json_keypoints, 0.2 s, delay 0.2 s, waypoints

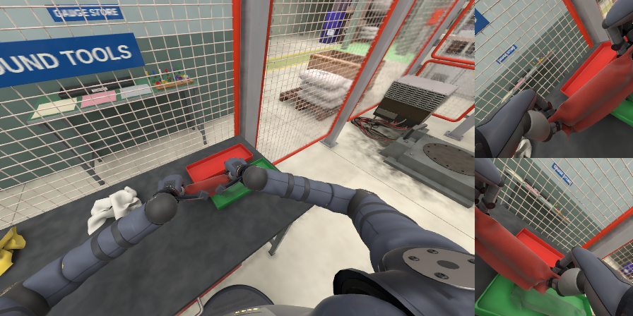R 536 -99 956, 27 3 -96, 94 21 27, 0, tips 15 40 125, 23 53 126, 3 50 125, -12 47 122, -27 49 109. L 511 100 956, 27 3 -96, -96 0 -27, 0, tips 16 -37 124, 22 -51 126, 6 -50 126, -13 -47 121, -28 -49 109. Base. Head -15 45. Camera 130 -21 1478, 68 -18 -71, -26 -97 0
{"right": {"points": [502.9, -103.6, 1071.4, 526.3, -101.6, 953.3, 545.1, -97.4, 958.8], "thumb": [14.9, 39.7, 125.0], "index": [22.6, 52.5, 126.4], "middle": [2.9, 49.7, 124.9], "ring": [-12.3, 47.0, 121.8], "little": [-27.3, 49.2, 109.4]}, "left": {"points": [479.2, 96.7, 1071.4, 501.7, 100.3, 953.2, 521.0, 100.4, 958.6], "thumb": [16.4, -36.7, 124.5], "index": [21.6, -51.2, 125.9], "middle": [5.6, -49.9, 126.2], "ring": [-12.9, -47.3, 121.4], "little": [-27.6, -49.0, 109.0]}, "base": [0.0, 0.0, 0.000], "head": [-0.260, 0.786]}

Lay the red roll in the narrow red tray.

{"right": {"points": [503.3, -104.1, 1073.6, 526.0, -102.4, 955.4, 544.8, -98.1, 960.8], "thumb": [20.1, 76.8, 105.8], "index": [18.9, 29.2, 114.9], "middle": [5.2, 41.2, 120.0], "ring": [-12.3, 47.4, 121.8], "little": [-27.3, 49.1, 109.4]}, "left": {"points": [478.0, 97.8, 1072.8, 500.6, 101.1, 954.5, 519.9, 101.2, 959.9], "thumb": [19.2, -72.1, 106.0], "index": [18.5, -28.6, 114.7], "middle": [4.9, -37.7, 119.2], "ring": [-12.9, -47.2, 121.4], "little": [-27.5, -48.9, 109.0]}, "base": [5.1, 0.0, -0.010], "head": [-0.259, 0.787]}
